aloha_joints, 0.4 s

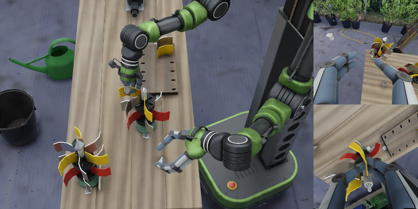R joints -13 12 90 17 -74 153, 559 -87 229, -12 -5 -99, -76 -64 12, 0, tips 0 -6 145, 12 7 146, -12 7 146. L joints 28 13 104 69 -104 47, 622 303 424, 78 -28 -56, -34 -94 0, 40, tips 0 29 145, 12 -28 147, -12 -28 147. Torso joints 840. Base. Camera 873 844 1543, -23 -52 -82, -91 41 -1
[0.496, 0.229, 1.822, 1.197, -1.822, 0.828, 0.32, 0.000, 0.029, 0.145, 0.012, -0.028, 0.147, -0.012, -0.028, 0.147, -0.218, 0.214, 1.572, 0.290, -1.285, 2.666, 0.00, 0.000, -0.006, 0.145, 0.012, 0.007, 0.146, -0.012, 0.007, 0.146, 0.840, 0.000, 0.000, 0.000]

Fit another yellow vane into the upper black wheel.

[0.496, 0.229, 1.821, 1.197, -1.822, 0.828, 0.31, 0.000, 0.028, 0.145, 0.012, -0.028, 0.147, -0.012, -0.028, 0.147, -0.221, 0.308, 1.434, 0.506, -1.459, 2.139, 0.00, 0.000, 0.017, 0.130, 0.012, -0.015, 0.134, -0.012, -0.015, 0.134, 0.840, 0.000, 0.000, 0.000]
